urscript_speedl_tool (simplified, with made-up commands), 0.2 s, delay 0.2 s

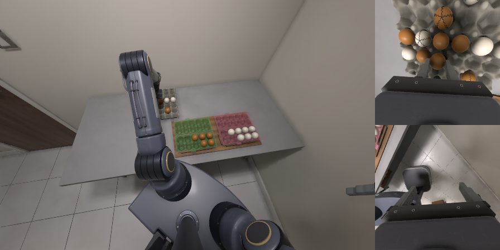R 528 411 -7, 0 100 0, 82 0 -57, 110. L -246 690 612, -22 98 -3, 96 22 15, 38. Base. Head 35 58. Camera 1567, 0 85 53, 100 0 0

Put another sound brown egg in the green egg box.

right: speedl(in_tool([0.000, 0.000, 0.000, 0.00, 0.00, 0.00]), a=5)
right: rq_move(0)
left: speedl(in_tool([-0.138, 0.077, -0.127, 0.00, 0.09, 0.38]), a=5)
left: rq_move(173)
set_base([0.000, 0.000, 0.00])
set_head([0.00, 0.00])
